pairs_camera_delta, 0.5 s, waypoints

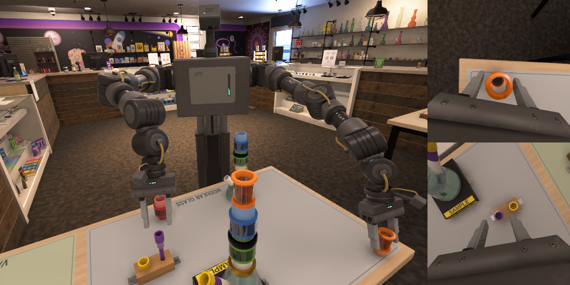R -148 208 589, 9 100 3, -99 9 -14, 48. L 485 280 633, 14 99 5, -95 15 -28, 61. Base. Camera 561, -3 -92 -38

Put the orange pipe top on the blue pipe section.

R: position x=+0 y=+0 z=+0 | L: position x=+0 y=+0 z=+0 rotation rx=-0.1 ry=+0.0 rz=+0.0 grip=-24 | base forward=+0 left=+0 turn_left=+0.0
